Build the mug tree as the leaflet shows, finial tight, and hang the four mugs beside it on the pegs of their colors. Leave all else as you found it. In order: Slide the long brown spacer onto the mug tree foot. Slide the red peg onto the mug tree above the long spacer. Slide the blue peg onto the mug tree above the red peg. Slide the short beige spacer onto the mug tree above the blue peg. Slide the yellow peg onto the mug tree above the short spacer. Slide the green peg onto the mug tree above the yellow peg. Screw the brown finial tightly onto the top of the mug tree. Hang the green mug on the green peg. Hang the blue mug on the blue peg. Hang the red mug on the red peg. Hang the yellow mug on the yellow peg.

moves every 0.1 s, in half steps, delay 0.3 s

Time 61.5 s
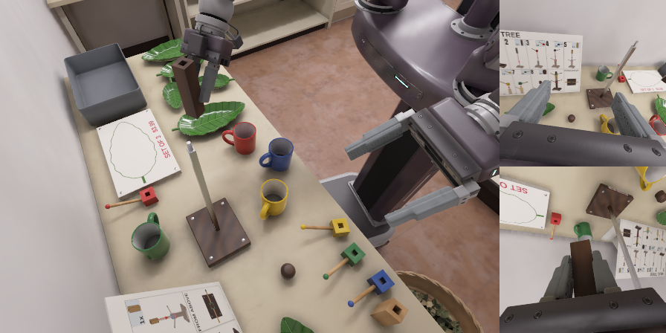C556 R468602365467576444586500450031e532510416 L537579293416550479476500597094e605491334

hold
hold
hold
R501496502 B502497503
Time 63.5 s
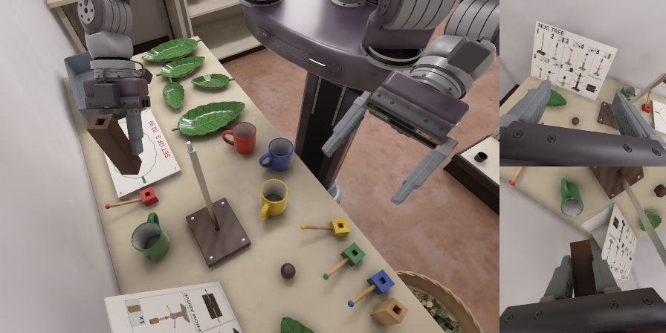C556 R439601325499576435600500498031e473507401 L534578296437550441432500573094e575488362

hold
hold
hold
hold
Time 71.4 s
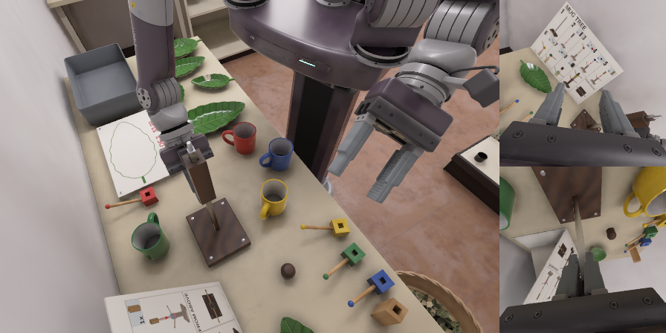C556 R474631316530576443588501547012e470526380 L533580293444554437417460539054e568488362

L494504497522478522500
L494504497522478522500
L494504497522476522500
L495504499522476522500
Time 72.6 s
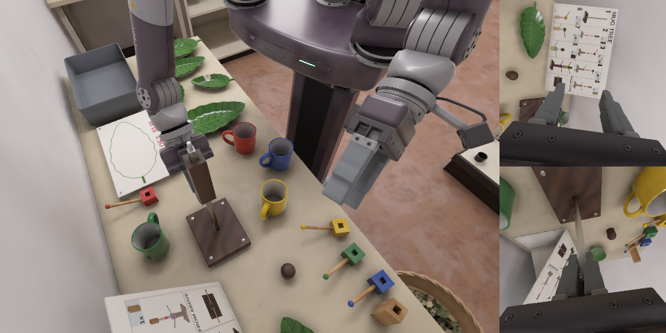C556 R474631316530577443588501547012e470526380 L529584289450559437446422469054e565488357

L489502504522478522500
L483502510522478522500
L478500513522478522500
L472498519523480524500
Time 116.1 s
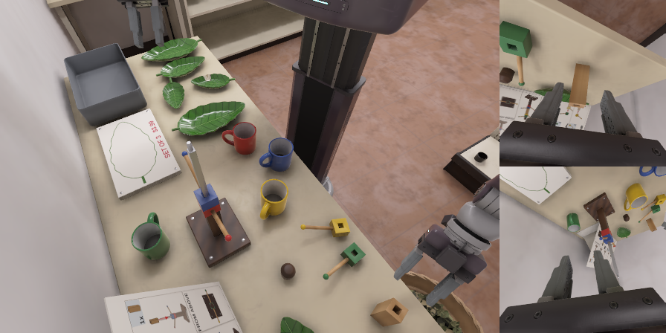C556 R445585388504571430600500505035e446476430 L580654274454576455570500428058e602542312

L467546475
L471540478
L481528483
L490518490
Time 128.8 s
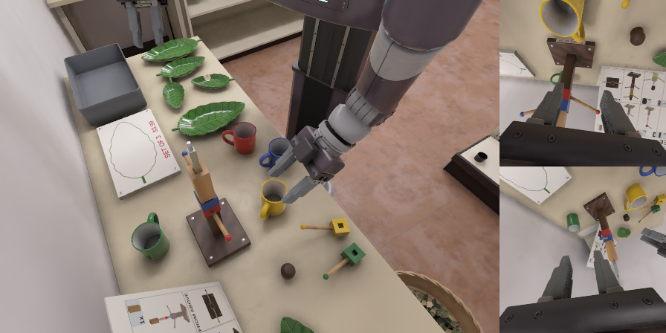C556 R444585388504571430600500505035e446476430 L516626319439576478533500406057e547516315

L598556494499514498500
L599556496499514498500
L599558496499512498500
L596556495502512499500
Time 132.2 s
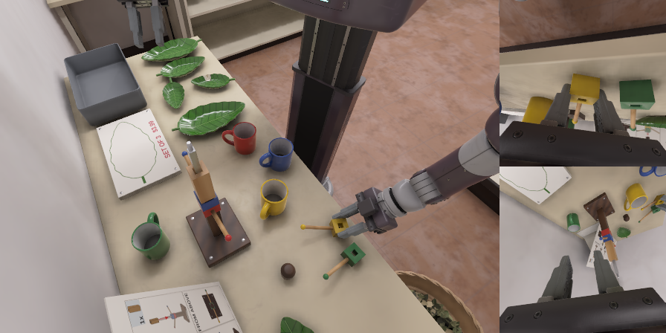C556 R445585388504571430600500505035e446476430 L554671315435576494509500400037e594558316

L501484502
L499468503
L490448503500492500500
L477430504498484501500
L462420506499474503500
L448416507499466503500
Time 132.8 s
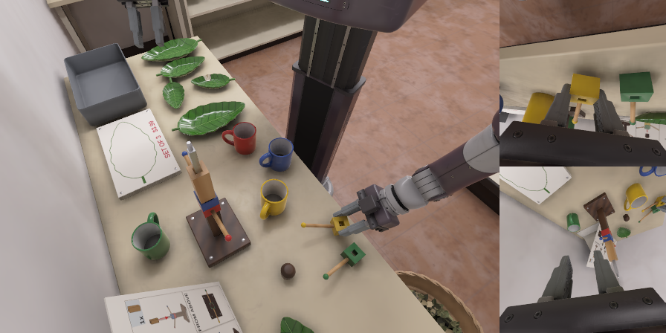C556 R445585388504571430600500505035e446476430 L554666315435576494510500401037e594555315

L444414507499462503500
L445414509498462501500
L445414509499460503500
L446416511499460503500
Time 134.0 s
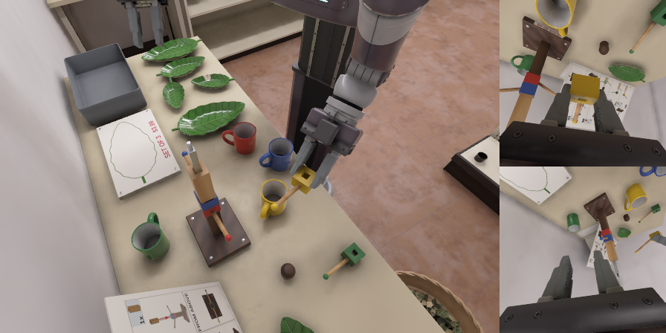C556 R444586388504571430600500505035e446476430 L524615319459576450577499436037e537510323

L449416509498458501500
L449418509500458500500
L448426507501458502500
L447436505501460502500
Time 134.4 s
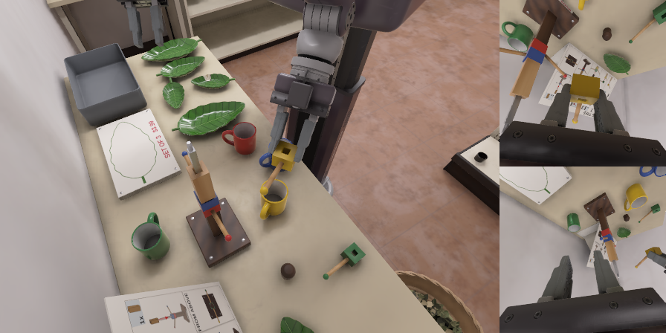C556 R444586388504571430600500505035e446476430 L514598321474576440592499460037e519489347

L446444499500460500500
L447454496500460500500
L448464493501460502500
L448470491499460503500
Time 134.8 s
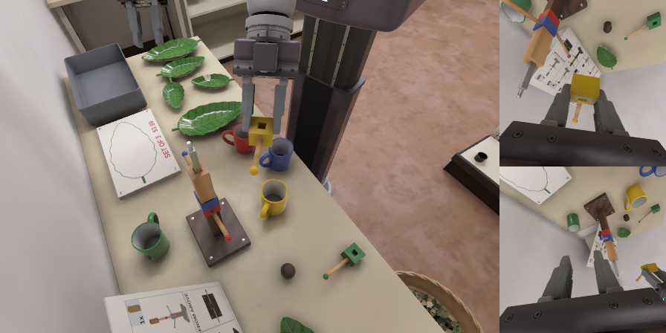C556 R444586388504571430600500505035e446476430 L503583322493576435599499488037e519473363

L451478487498460501500
L453484486500460500500
L454488485500462500500
L457488486500466500500
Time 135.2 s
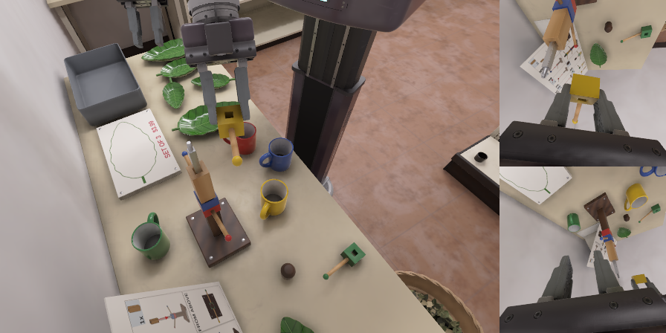C556 R444586388504571430600500505035e446476430 L490576320514575436598500521037e515472367

L468492489500474500500
L480494493501484502500
L494496497499492503500
hold
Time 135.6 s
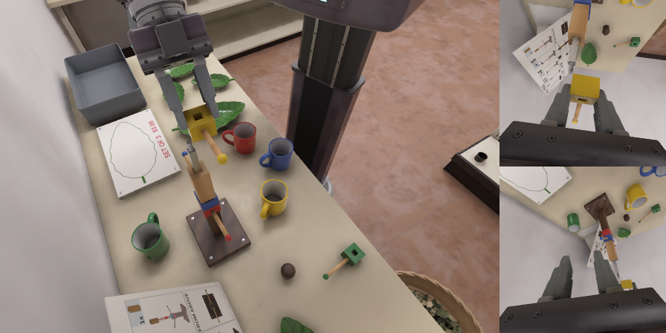C556 R444586388504571430600500505035e446476430 L481574317529575441591499543037e509478365

hold
hold
hold
hold
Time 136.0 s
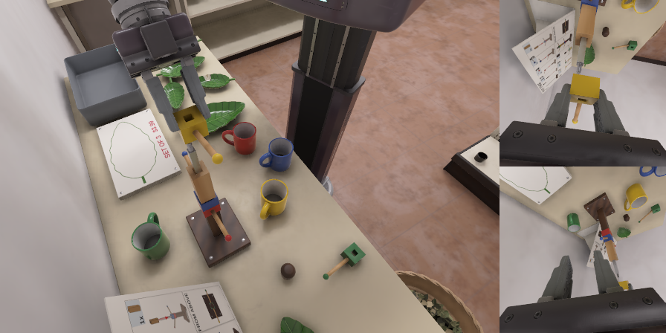C556 R444586388504571430600500505035e446476430 L479573317531576442588500547037e507480364

L504500500
L507500500
hold
L504498500
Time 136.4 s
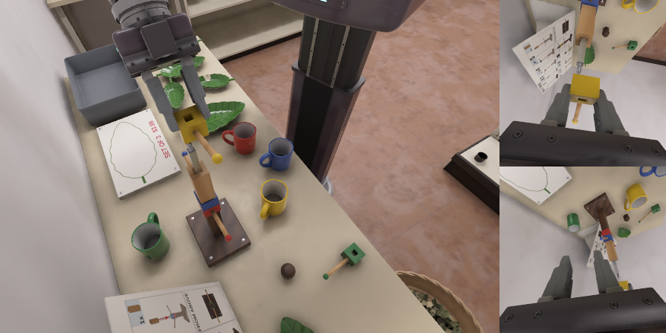C556 R444586388504571430600500505035e446476430 L479573317531576442588500547037e507480364

hold
hold
L501500497
L497504495
L492510491
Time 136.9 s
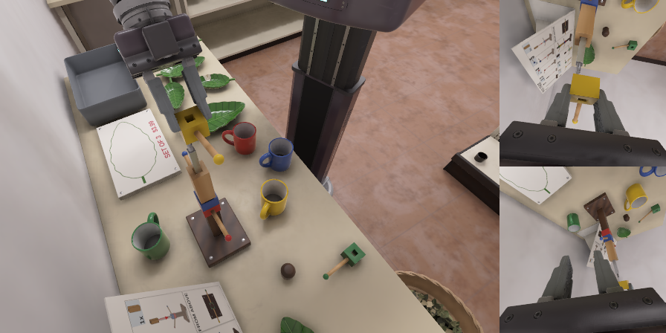C556 R444586388504571430600500505035e446476430 L479574317531576442588500547037e507480364

L491514489500500500500
L495518491
L501520497
L503520501
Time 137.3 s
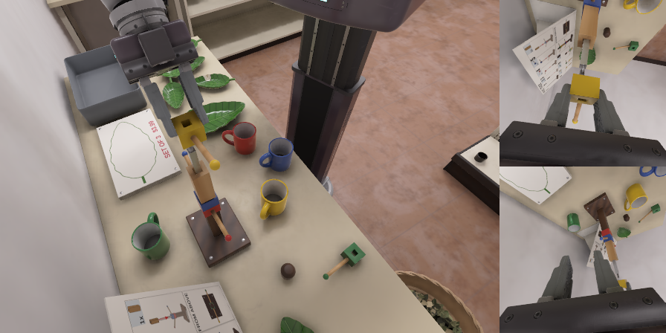C556 R444586388504571430600500505035e446476430 L477576315532576443588499548037e506483363

L503520501
L503518501
L503516501
L503512501
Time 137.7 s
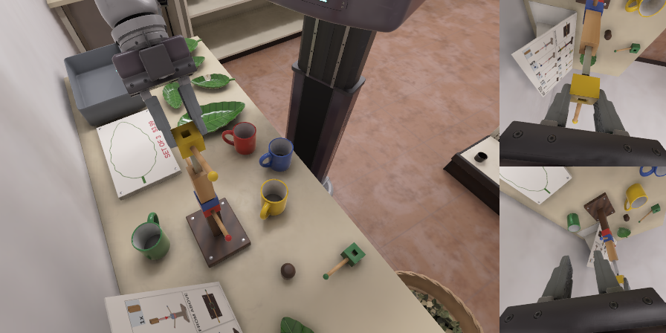C556 R444586388504571430600500505035e446476430 L477580314531575442588499547037e504486362

L504508500
hold
hold
L503498501
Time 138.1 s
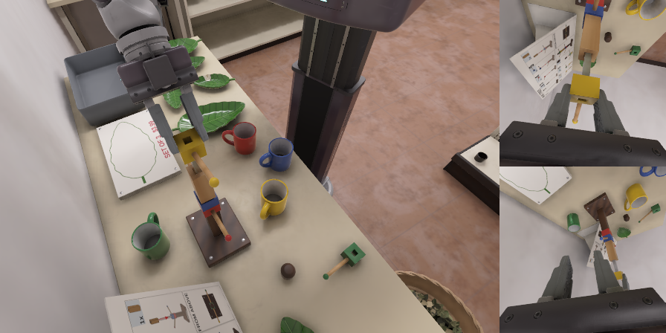C556 R444586388504571430600500505035e446476430 L477583314531575442588500547037e503488362

hold
L503500501
L503508501
L504520500
L504536500
L504546500
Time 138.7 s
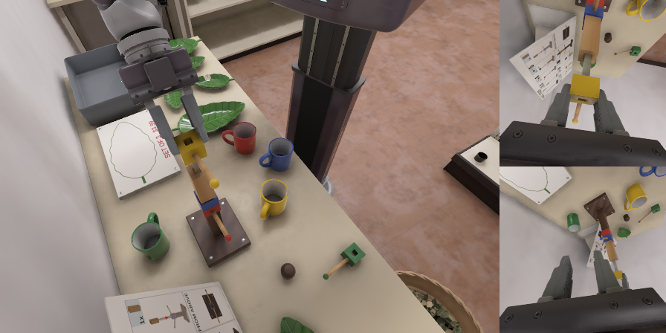C556 R444586388504571430600500505035e446476430 L477584314531576442588500547037e503489362

L503542501
L503532501
L503520501
L504510500
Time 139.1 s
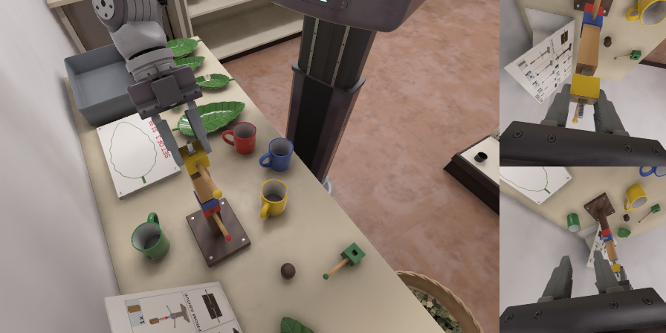C556 R444586388504571430600500505035e446476430 L477592314532575443588499548037e501494361

L504504500500500500500
hold
hold
L504500500500500500521
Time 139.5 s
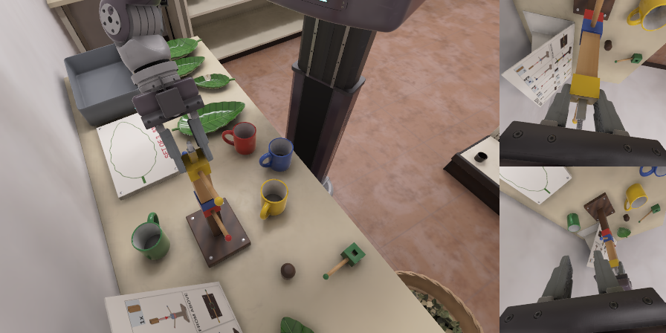C556 R444585388504571430600500505035e446476430 L477596314531575442588500547037e499497360

hold
hold
hold
hold
hold
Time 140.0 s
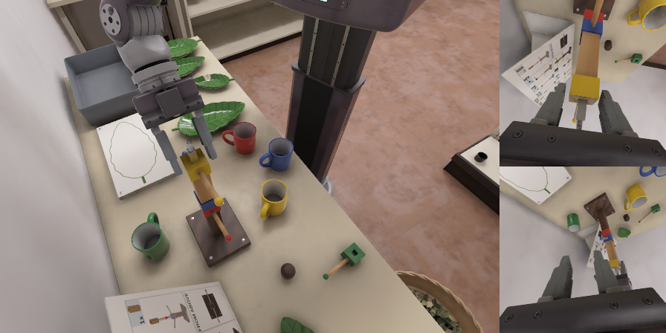C556 R444586388504571430600500505035e446476430 L477596314531575442588500547058e499498360

hold
L500494507
L494486517
L488474530
L484466544500504500508
L489474557502512499500
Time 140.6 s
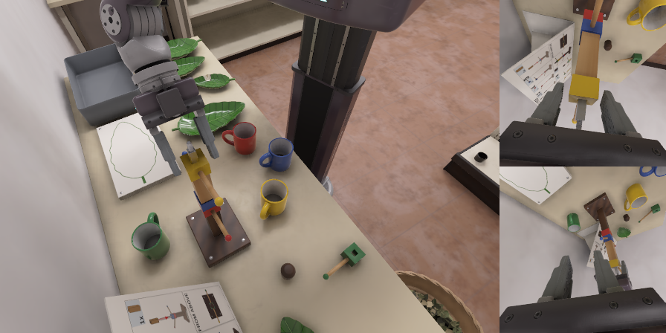C556 R444586388504571430600500505035e446476430 L477596315531575442588500547058e499497361

L502490563502520499500
L519510561501528502500
L537528548501534502500
L558544524502536499500
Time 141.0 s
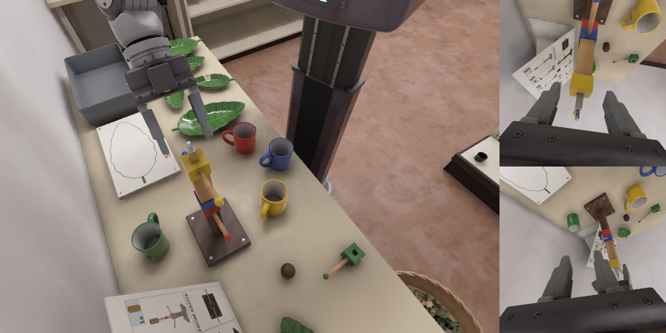C556 R444586388504571430600500505035e446476430 L473591324529575441590499544066e499493367

L571554503502538499500
L582562489503538501500
L588566484503538501500
L587566482503536501500
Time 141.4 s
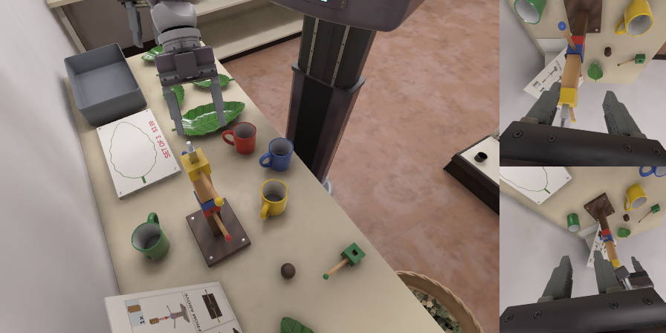C556 R444585388504571430600500505035e446476430 L482597333513576436598499519066e501490373

L588566484502536499500
L586566485503538501500
L585564483503538501500
Re501500502 L587564482503538501500e524596394
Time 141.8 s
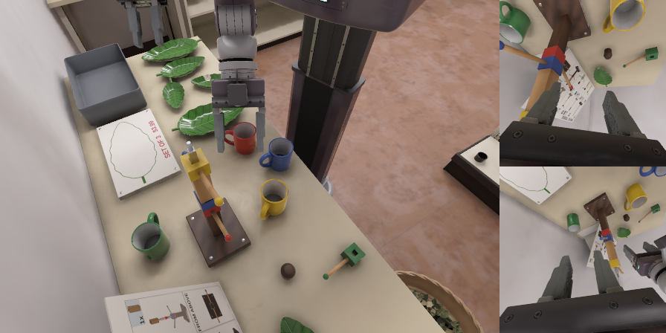C556 R444586388504571430600500505035e446476430 L497609330498577436600499495066e502496368

L587564479503536501500e548604368
Re496500498 L587564475503536501500e540562417
L590560471502534499500e648588345
L594556466502534503500
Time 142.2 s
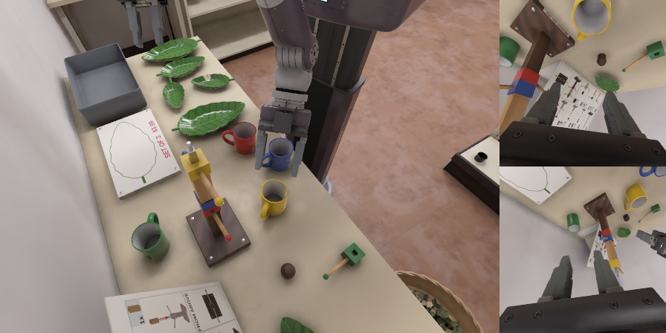C556 R444585388504571430600500505035e446476430 L515623326482578440595498469066e506513352

L597556464502532503500
L593550457500530500500
L593550457500530500500
L591548458500528500500
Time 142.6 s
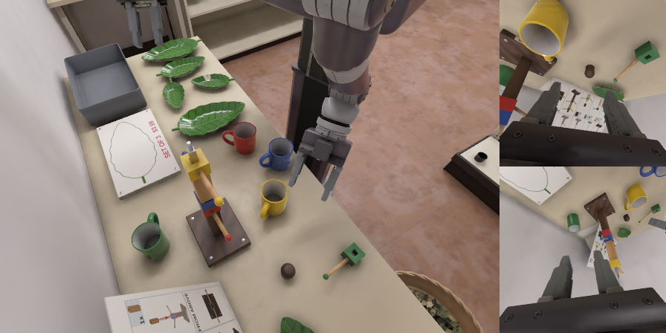C556 R444586388504571430600499505035e447476431 L533637321469580448585499447066e533532321

L591548458502528499500
L589546458501526497500
L582542462501524497500
L563530473501518497500
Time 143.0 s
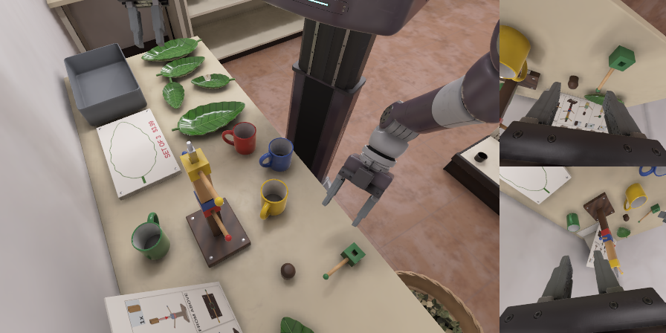C556 R445585388504571430600500505035e447476431 L554649311456579457570500428066e588540312

L541518483502512499500
L519508493502506499500
hold
hold
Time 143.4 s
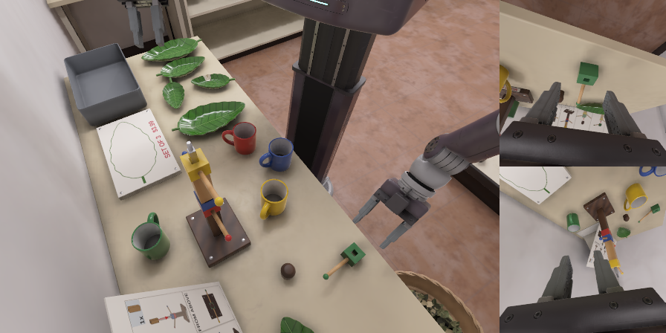C556 R445585388504571430600500505035e447476430 L569657304451580465558500418066e603543315

hold
hold
hold
L498498501
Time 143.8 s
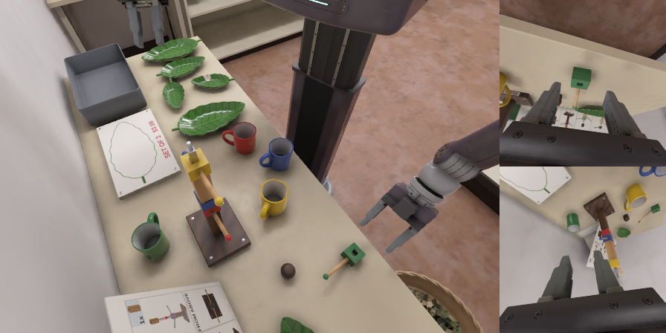C556 R445585388504571430600500505035e447476430 L570658303451580466556500417066e603543315

L495496503
hold
L499498503
hold
hold
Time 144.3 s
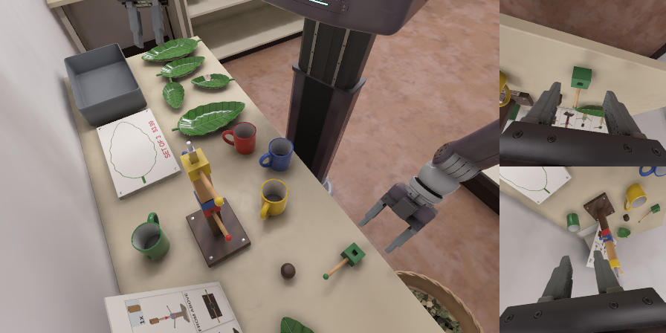C556 R445585388504571430600500505035e447476430 L570658303451580466556500417066e603543315

L488514495
L477532488498500501500
L467548482
L464554477
L467546480
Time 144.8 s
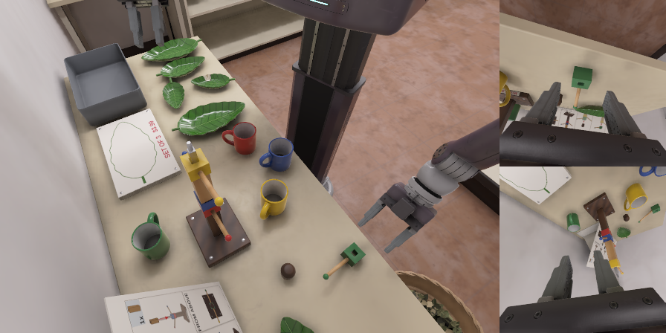C556 R445585388504571430600500505035e447476430 L568660303450580466556500417066e600546314

L476534486
L486522492
L494512497
L497504499
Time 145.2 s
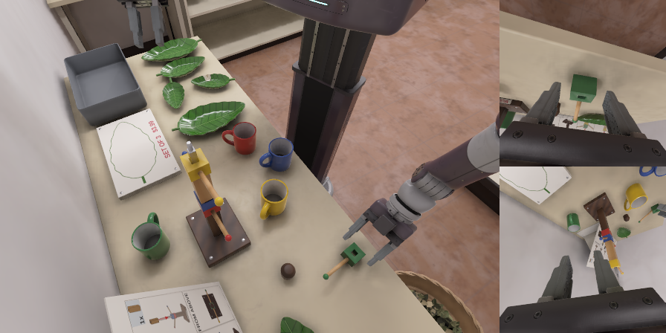C556 R445585388504571430600500505035e447476430 L561670298450580466556500417066e591556314

hold
hold
L501498502500500500460
L501498502500500500460
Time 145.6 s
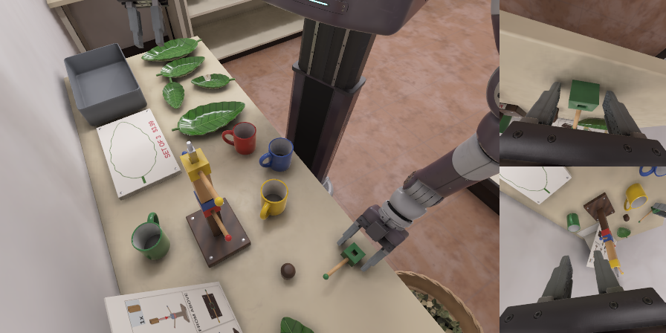C556 R445585388504571430600500505035e447476430 L559673297450580466556500417066e590558314

L501498502500500500460
L501498502500500500490
L501498502500500500490
L501498502500500500490
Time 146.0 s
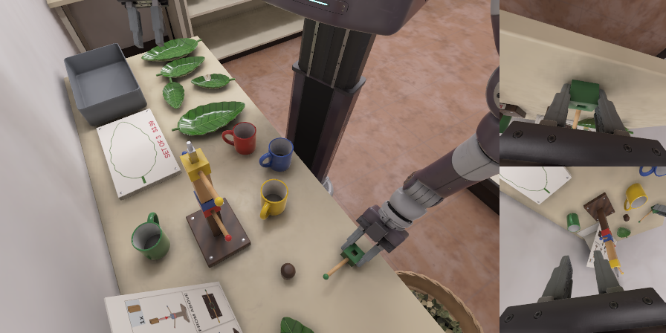C556 R445585388504571430600500505035e447476430 L559673297450580466556500417037e590558314

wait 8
L501484502
L499466503500502500500
L486444504500508500500
L471426505498516501500
L452412505498528501500
